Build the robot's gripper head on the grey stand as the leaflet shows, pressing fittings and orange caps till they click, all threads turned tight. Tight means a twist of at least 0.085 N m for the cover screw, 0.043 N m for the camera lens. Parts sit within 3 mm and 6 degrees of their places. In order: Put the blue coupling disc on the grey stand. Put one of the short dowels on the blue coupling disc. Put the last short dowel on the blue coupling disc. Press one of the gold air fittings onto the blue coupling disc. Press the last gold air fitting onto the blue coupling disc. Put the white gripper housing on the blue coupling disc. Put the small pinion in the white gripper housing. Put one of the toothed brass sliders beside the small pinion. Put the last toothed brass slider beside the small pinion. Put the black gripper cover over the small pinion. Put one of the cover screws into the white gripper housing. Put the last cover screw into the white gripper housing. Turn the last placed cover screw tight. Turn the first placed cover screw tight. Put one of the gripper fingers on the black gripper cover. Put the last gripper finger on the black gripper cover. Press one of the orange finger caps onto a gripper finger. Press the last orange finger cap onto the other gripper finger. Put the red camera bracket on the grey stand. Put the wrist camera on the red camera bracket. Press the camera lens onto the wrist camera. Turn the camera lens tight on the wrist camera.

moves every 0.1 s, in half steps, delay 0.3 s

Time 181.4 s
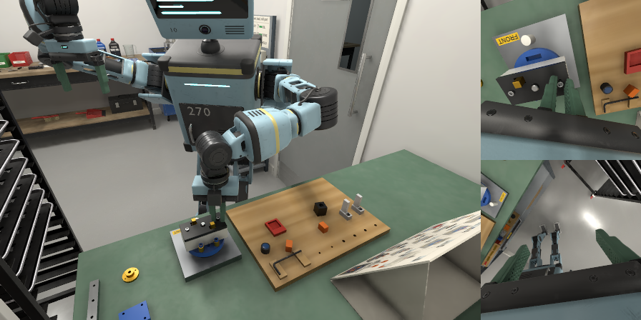C532 R395548425500600500402500519110e348530475 L487623376501600500600499508013e553557412

hold
hold
hold
L500500500500500500486
hold
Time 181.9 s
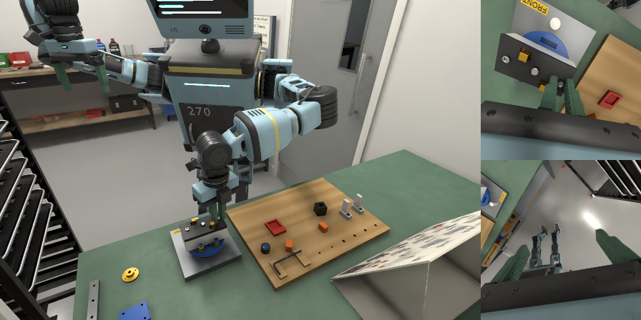C532 R394549425500600500402500519110e348530475 L487623376501600501578499562013e553556412

hold
hold
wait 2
L502500501500546500500
L502500501500592500500e500498500
L502500501500610500500
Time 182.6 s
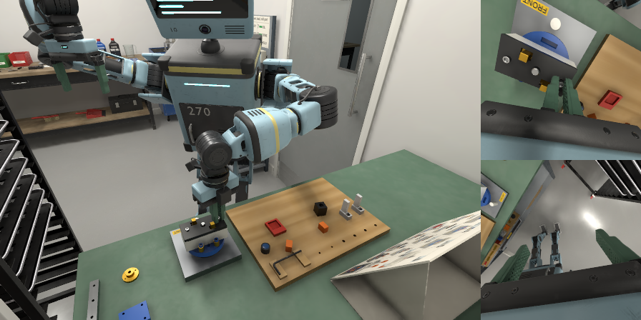C532 R394549425500600500402500519110e348530475 L487623376501600501578499563009e553556412

L502500501500610500500
L500500500500610500500
L500500500500610500500
L502500501500610500500
L502500501500610500500
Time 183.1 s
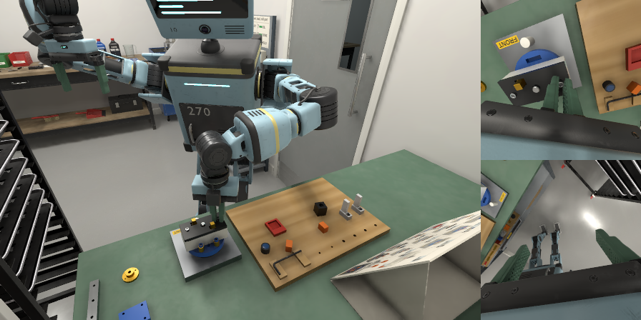C532 R394549425500600500402500519110e348530475 L487623376501600501598499481009e553557412

L502500501500610500500e500498500
L500498500500610500500
L500498500500608500500
L500498500500608500500
L502498501500610500500
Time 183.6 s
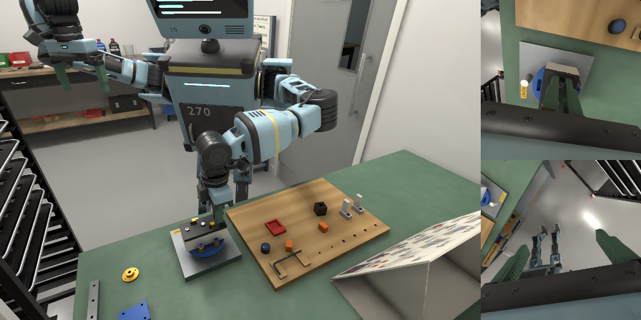C532 R394549425500600500402500519110e348530475 L487623376501600500533500406009e554558412

L502498501500610500500
L502498501500610500500
L502498501500610500500e498498499
L502498501501608498500
L502498501501610498500
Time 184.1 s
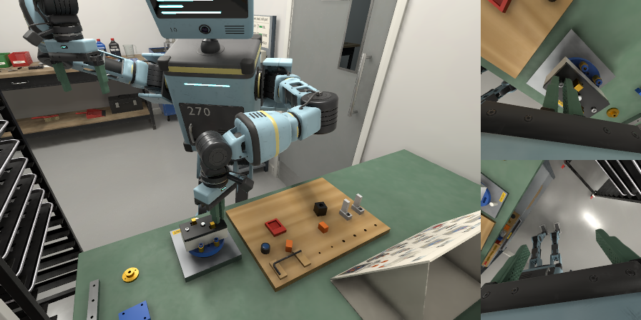C532 R394549425500600500402500519110e348530475 L487623376501600500435501424009e554560412

L502498501500610500500
L502498501502610501500
L502498501500610500500
L502498501500602500510e500496500
L502498501501562498505
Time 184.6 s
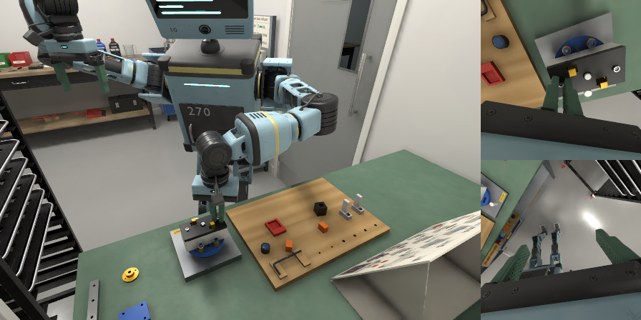C532 R394549425500600500402500519110e348530475 L487623376501600500400501507009e554561412

L500500500501522498500
L500502500500504500500
L500502500500492500500
L500500500500454500500
L500500500500412500500
